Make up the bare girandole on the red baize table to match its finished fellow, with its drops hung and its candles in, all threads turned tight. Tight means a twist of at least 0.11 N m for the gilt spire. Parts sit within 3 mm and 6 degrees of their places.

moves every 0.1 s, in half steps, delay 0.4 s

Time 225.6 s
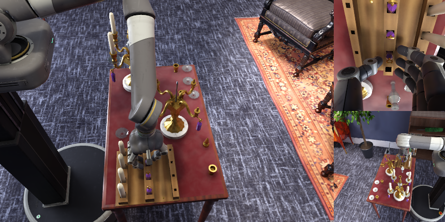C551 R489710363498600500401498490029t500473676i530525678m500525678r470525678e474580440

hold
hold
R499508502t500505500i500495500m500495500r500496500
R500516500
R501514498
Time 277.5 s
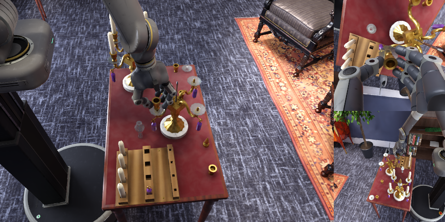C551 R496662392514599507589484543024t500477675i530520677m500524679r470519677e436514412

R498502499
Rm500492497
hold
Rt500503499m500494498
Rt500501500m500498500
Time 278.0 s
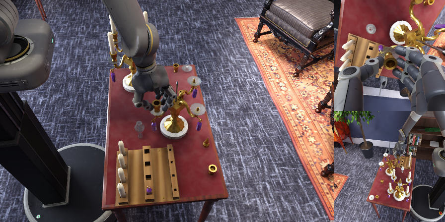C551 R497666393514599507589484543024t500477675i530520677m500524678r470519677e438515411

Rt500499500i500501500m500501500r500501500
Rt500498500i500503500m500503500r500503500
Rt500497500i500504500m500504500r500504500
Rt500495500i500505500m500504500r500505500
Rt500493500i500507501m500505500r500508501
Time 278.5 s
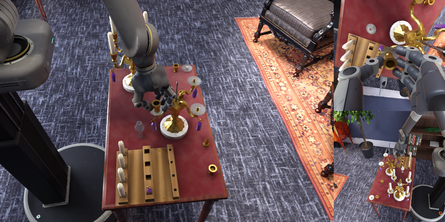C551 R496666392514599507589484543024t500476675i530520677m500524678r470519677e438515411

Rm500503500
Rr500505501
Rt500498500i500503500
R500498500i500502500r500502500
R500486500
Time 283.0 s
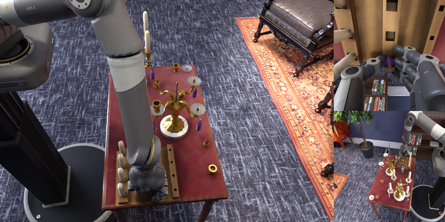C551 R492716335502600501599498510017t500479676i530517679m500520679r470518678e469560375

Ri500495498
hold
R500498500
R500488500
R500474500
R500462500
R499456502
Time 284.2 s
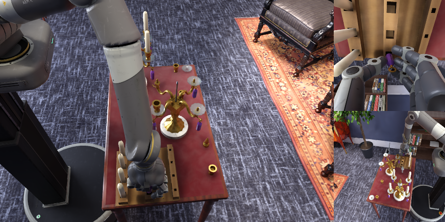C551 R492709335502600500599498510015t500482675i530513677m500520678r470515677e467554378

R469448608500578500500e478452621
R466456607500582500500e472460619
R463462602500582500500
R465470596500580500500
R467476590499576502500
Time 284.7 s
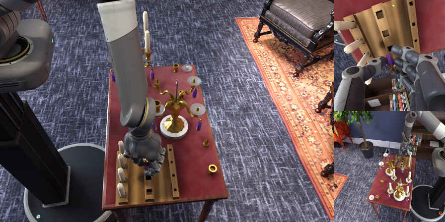C551 R488694353503600499595497469015t500482675i530513677m500520678r470515677e463540398

R468480588499574502500
R469484591500574500500
R469488591500572500500
R473494592499570502500e445514604
R480500597499570502500e444522603
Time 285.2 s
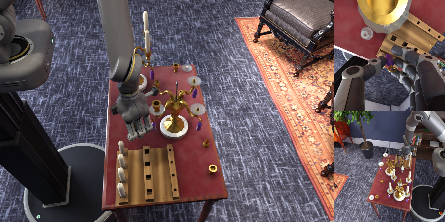C551 R478683380502600497546496411015t500482675i530513677m500520678r470515677e452531429

R489504602500568500500e440528596
R503512602500566500500e446538591
R518522603500562500500e454552586
R541528596502548501500e472558569
R558532585502530501500t500503499i500501500m500493498e491558550
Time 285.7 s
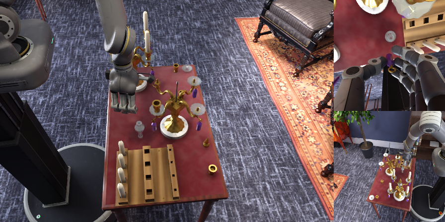C551 R469681406499600495478495403015t500482675i530513677m500520678r470515677e436532457

R559528562502514501500
R552520541
R540514524t500502500i500501501m500494498
R527510513501500498500r500500501
R514504507t500501500r500501501
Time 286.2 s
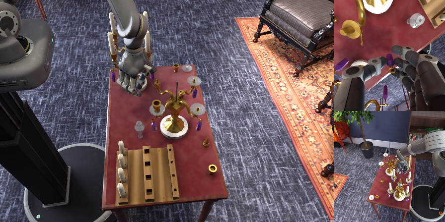C551 R477687433497600496434495425015t500482675i530513677m500520678r470515677e425546479

Rm500496499
Ri500501500
hold
R501500498
R513500487502508501500
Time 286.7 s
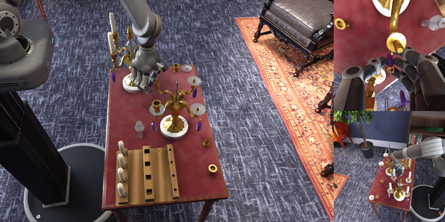C551 R486691441497600496433495426015t500481676i530514677m500520678r470515677e428553481

R525500475503516499500
R526498473503512499500
R519498481
R513498487
R512498489
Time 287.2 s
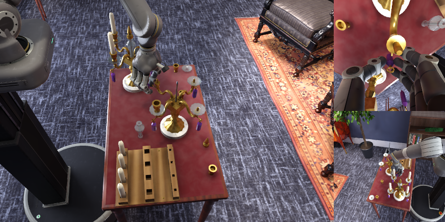C551 R487690440497600497431496428015t500481676i530515678m500520678r470516678e430553480

R512500489
R510502489
R506504494
R503504499
R500504500
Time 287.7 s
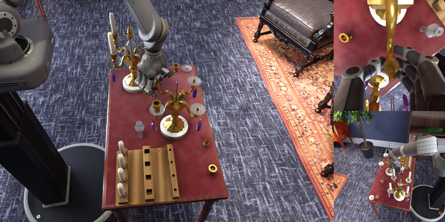C551 R492690435497600498427497432015t500481676i530515678m500520678r470516678e435554477

hold
hold
hold
Rt500501500m500498500
Rt500499500m500501500
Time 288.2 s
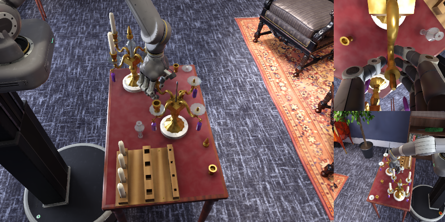C551 R494691433497600498427497432015t500481676i530515678m500520678r470516678e437555477

Rt500498500i500502500m500502500r500502500
Rt500496500i500504500m500503500r500504500
Rt500495500i500505500m500504500r500505500
Rt500491499i500510500m500508499r500510500
Rm500505499
Rt500494500
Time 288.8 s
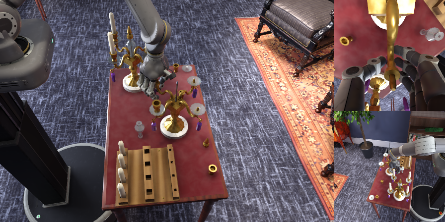C551 R494691433497600498427497432017t500480676i530516678m500521679r470516678e437555477

hold
Ri500502500
R500488500
R500472500
R499454497
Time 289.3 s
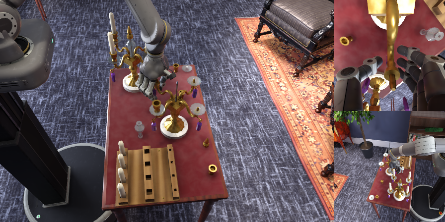C551 R494691433497600498427497432033t500471676i530526678m500528678r470527678e437555477

R499440497t500497499i500503500m500502500r500503500
R502422501499490502500t500496499m500503500r500504500
R504410501499476502500t500497500
R511416510499462502500
R519432525499450502500
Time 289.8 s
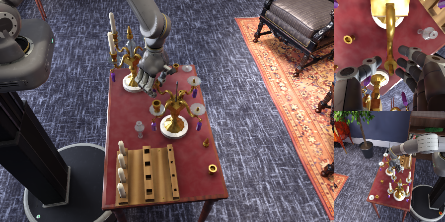C551 R494685433497600498427497432034t500470676i530528678m500528678r470527678e434551476

R531468546497440501500
R541504565497432501500e504506501
R548538571500418500500e524524504
R549560567500406500500e540530499
R549576555500402500500
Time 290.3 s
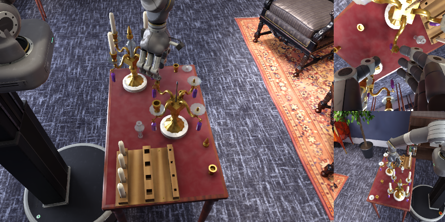C551 R497663437498600497454497412040t500467676i530530678m500531678r470531678e425536470

R548584544501400498500
R548592533501400498500
R547596522501402496500
R547600510503406497500
R545598498503416499500
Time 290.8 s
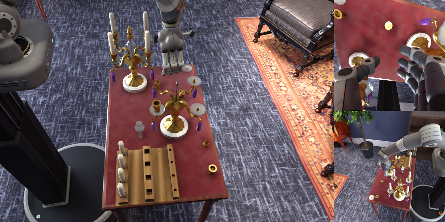C551 R508675453500600495527495404040t500467676i530530678m500531678r470531678e434542470

R536586493503434499500
R524566491503454497500
R511546491501472496500
R504530493501484498500
R501516496503492499500
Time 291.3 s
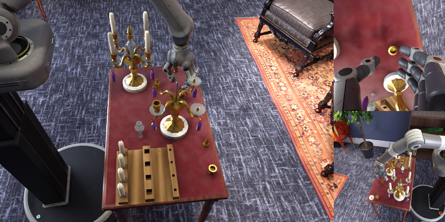C551 R521701459504600497593495462040t500467676i530530678m500531678r470531678e454558462

hold
hold
hold
R499510502
R499522502t500504500i500497500m500496500r500497500
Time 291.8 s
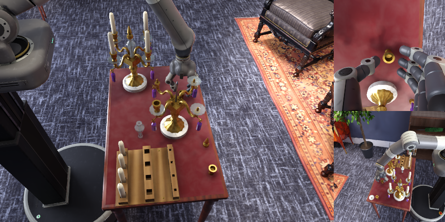C551 R525713457505600499599495488040t500467676i530530678m500531678r470531678e461566456

R500526500t500505500i500496500m500495500r500496500
R498522499t500505500
R498518499t500504500i500496500m500496500r500496500
R501514498i500500501m500499500r500499500
R501510498t500505499i500498500m500498500r500498500
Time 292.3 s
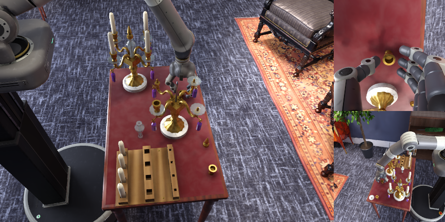C551 R525716458505600500599495488038t500468676i530529678m500529678r470530678e462567456

Rt500501500i500500501m500499500r500501500
Rt500504499i500498500m500498500r500498500
R500498500t500499500i500496500m500496500r500497500
Ri500494499m500500501r500496500
Ri500494500m500501500r500496501
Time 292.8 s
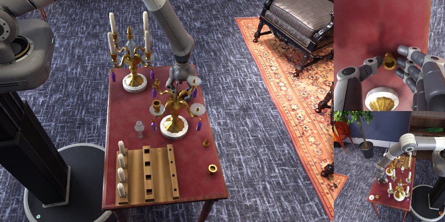C551 R525720457505600500599495488029t500473676i530526678m500525678r470526678e463571456

Ri500495500r500496500
Rm500500499r500496500
Rt500501500i500500499m500497500r500499500
Rt500505499i500499499m500496499r500499499
Rt500504500i500499500m500495500r500498500
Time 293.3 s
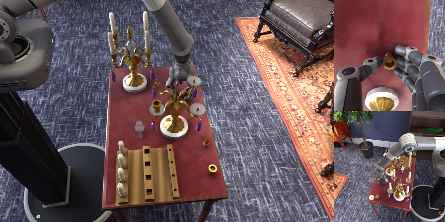C551 R525720457506600500599494488028t500473676i530521678m500525679r470523678e463571456

Rt500501500i500500501m500499500r500499500
Rt500502499i500499500m500497499r500498500
Rt500505498i500498499m500496498r500498499
hold
Rt500506498i500497499m500495498r500497499
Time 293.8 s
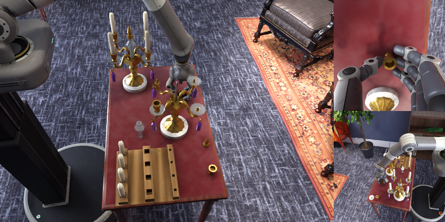C551 R525720457506600500599494488026t500475676i530518678m500524678r470519678e463571456

R500500500m500495499r500498500
hold
Rt500504499m500494499
hold
R500498500
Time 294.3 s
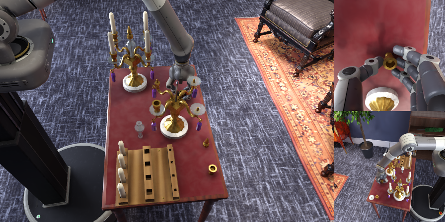C551 R525720457506600500599494488025t500476675i530516677m500524678r470517677e463571456

R500486500
R500468500
R504440501498500499500e477458511
R508414503e470446513
R514390503
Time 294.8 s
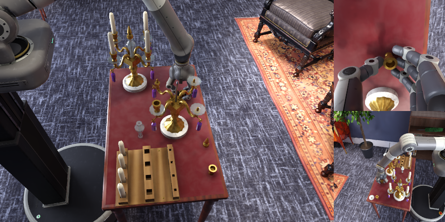C551 R525720457506600500599494488025t500476675i530515677m500524678r470516677e463571456

R522376499498500499500
R525372494
R524374485497500501500
R524376468497500501500
R521384450497500501500
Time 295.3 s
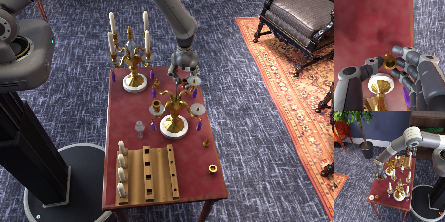C551 R528698458507600499599493488025t500476675i530515677m500524679r470515677e457558457

R513406426497500501500
R504434413e487460464
R498464419
R497486435497500501500
R495500452
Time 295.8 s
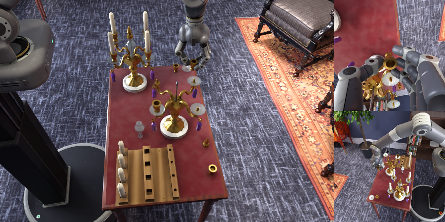C551 R534664449508600498599492488025t500476675i530515677m500524679r470515677e449539451

R498502470
R497502484
hold
R500500500
Rm500493498
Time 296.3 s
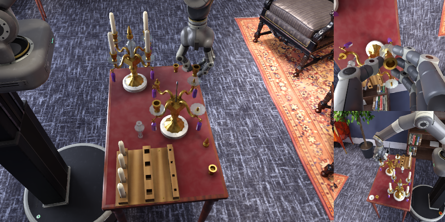C551 R533658431507600496599493488025t500476675i530515677m500524679r470515677e448532442

hold
R500500500
R501506503501500498500
R501514509
R501518509499500497500
R501514504
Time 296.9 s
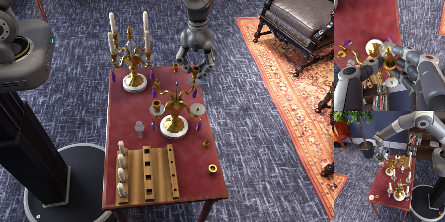C551 R533658430507600496599493488025t500476675i530515677m500524678r470515677e448532442

R500510500
R499510497
R501512498
R500514500
R500514500
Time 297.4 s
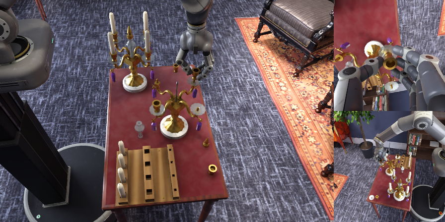C551 R533662431509600496599491489025t500476675i530515677m500524678r470515677e449534443

R498512499
R498508499
R500504500
hold
hold
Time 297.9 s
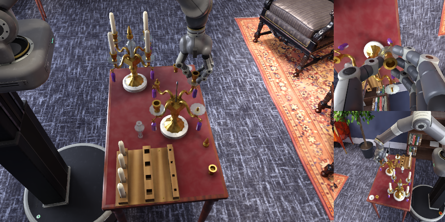C551 R533665431509600496599491489025t500476675i530515677m500524678r470515677e450535443

hold
Rt500502500m500496499
Rt500501500m500499500
Rt500498500i500502500m500502500r500502500
Rt500497500i500503500m500503500r500503500
Rt500496500i500505500m500504500r500505500
Rt500492500i500512501m500507500r500512501
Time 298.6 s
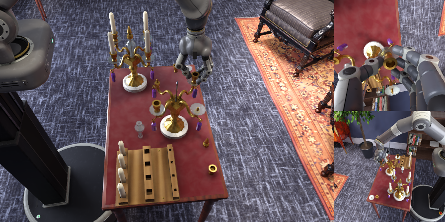C551 R533666431509600496599491489025t500476675i530515677m500524678r470515677e451536443

Rt500495500i500512501m500504500r500512501
Rt500496500i500510501m500502499
hold
Rr500502500
R500492500
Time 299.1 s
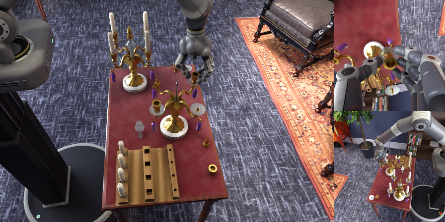C551 R533666431509600496599491489034t500472675i530520677m500529679r470521677e451536443

R500478500i500501500
R499464496t500499500r500501500
R498454489i500501500
R500454464
R503464429
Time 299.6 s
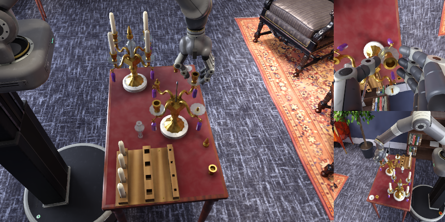C551 R533665431509600496599491489039t500468676i530530678m500531678r470530678e450535443

R505482398501500503500
R508498378
R512514373502500501500
R515530376502500501500e542526438
R517548381e548540440
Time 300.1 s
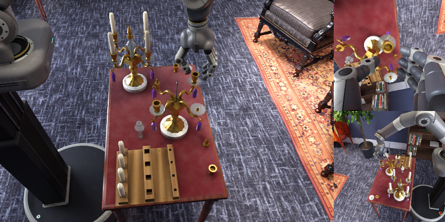C551 R533655425509599496599490489040t500467676i530530678m500531678r470531678e447529438

R521562389502500501500e551550437
R524578400
R525590414
R526602429500500500500
R530610445
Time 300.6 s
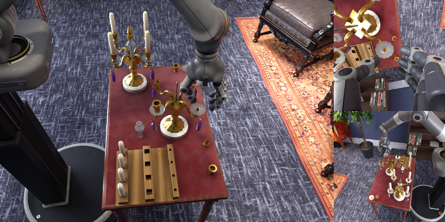C551 R538660389507600497599493489040t500467676i530531678m500531678r470531678e458534421

R528616455501500498500
R527612465
R524598472
R519578481
R513554486501500498500
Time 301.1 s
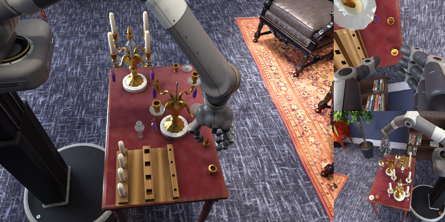C551 R545686366505600499599495489040t500467676i530531678m500531678r470531678e473557404

R510536491
R504520493
R503508499
hold
hold
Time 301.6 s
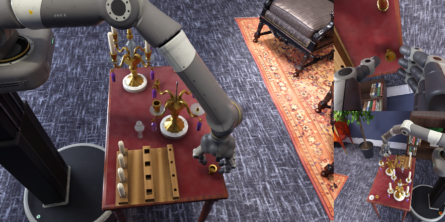C551 R551710359505600499599495489040t500467676i530531678m500531678r470531678e479580395

R500510500
R500520500t500504500i500496500m500496500r500496500
R500524500r500495500
R500522500t500504500i500495500m500496500r500495500
R499520502t500501500i500501500m500501500r500499500
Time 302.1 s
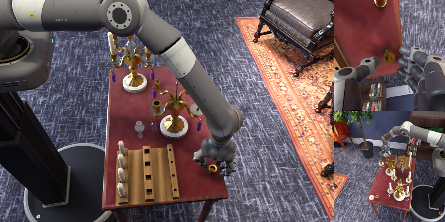C551 R551713358506600499599494489040t500467676i530531678m500531678r470531678e479582394

R500514500t500503500i500499500m500499500r500499500
R500508500i500498500m500498500r500498500
Rt500502500i500498500m500499500r500498500
Rt500504499i500497499m500497499r500497499
Rt500501500i500500501m500499500r500499500
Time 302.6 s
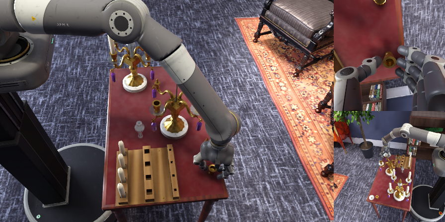C551 R551719358505600499599495489033t500471675i530526678m500527678r470526678e480587393

Rt500503500i500499500m500498500r500498500
Rt500503501i500496501m500497501r500496501
Rt500504501i500495500m500496501
Rt500499500i500495500m500499500r500495500
Rt500501500i500499500r500499500
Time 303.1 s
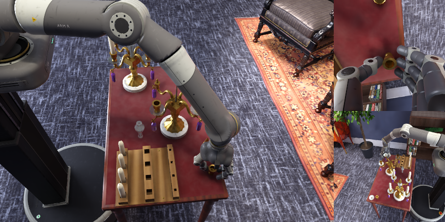C551 R551720358506600499599494489028t500474675i530525677m500525677r470524678e480588393

Rt500504498i500499499m500497499r500499499
Rt500508498i500498499m500496499r500498499
hold
Rm500495498r500498499
Rm500493498r500498499
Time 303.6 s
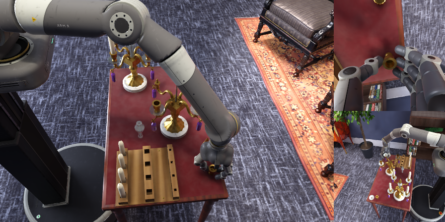C551 R551720358506600499599494489026t500475676i530520678m500524678r470519678e480588393

Ri500499500
hold
R500498500
R500486500
R499470502
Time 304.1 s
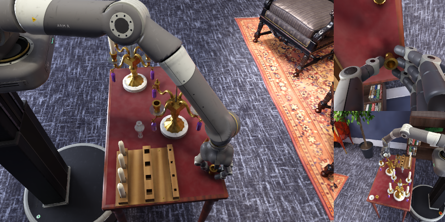C551 R551720358506600499599494489024t500478675i530519677m500525678r470518677e480588393

R496442507e497450516
R493418514e490426528
R484398528e485406533
R475388542502500501500e474392540
R472384550
R470384551
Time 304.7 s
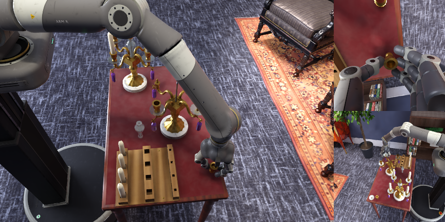C551 R551713358506600499599494489024t500478675i530518677m500525678r470517677e479582395

R470384551
R472388552502500501500
R472400558
R470416562
R474446563
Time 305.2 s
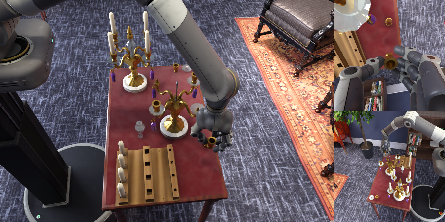C551 R545683370507600500599493489024t500478675i530518677m500525678r470517677e471553406

R479474556
R484492541
R489500526
R495502513
R498500506
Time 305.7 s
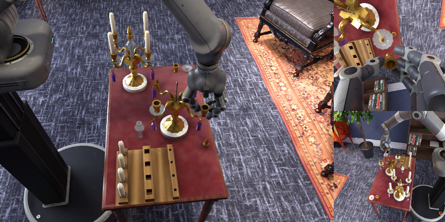C551 R536659385508600501599492489024t500478675i530518677m500525678r470517677e457532416

hold
hold
R501510504
R502518511
R501516509
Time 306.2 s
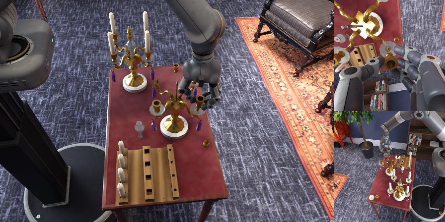C551 R534658392507600501599493489024t500478675i530518677m500525678r470517677e454530419

R501512504
R498512499
R500512500
R499514502
R499514502e506508506
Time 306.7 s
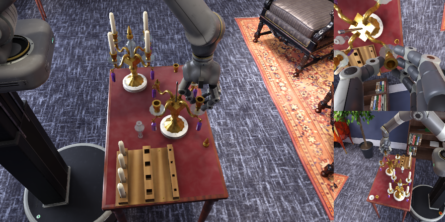C551 R534661394507600501599493489024t500478675i530518677m500525678r470517677e456532420

R498512499e504508506
R500510500
hold
hold
hold
